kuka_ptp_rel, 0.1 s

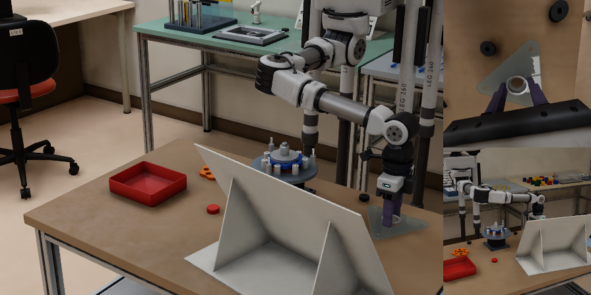R joints 9 92 -98 97 -89 82 -3, 655 330 808, 0 0 -100, -100 0 0, 43. Torso joints 597. Base. Camera 2000 778 1591, -75 -52 -40, -56 83 -1

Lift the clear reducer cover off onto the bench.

PTP_REL {A1 0.09, A2 -0.09, A3 -0.14, A4 0.08, A5 -0.11, A6 -0.13, A7 0.00}
GRIP(33.1)
